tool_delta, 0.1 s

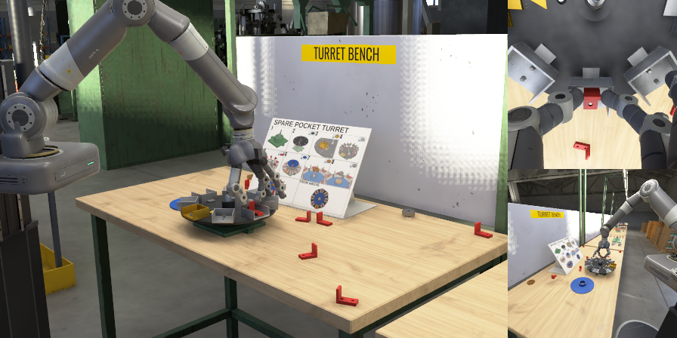R -23 484 1673, 8 100 -5, 76 -3 65, 20, tips 0 -23 175, 30 96 176, 0 21 178, -30 95 176. Base. Camera 1450, -1 23 97, 100 3 0

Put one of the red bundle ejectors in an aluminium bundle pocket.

R500499497500500500507t500497500i500499500m500503500r500500500
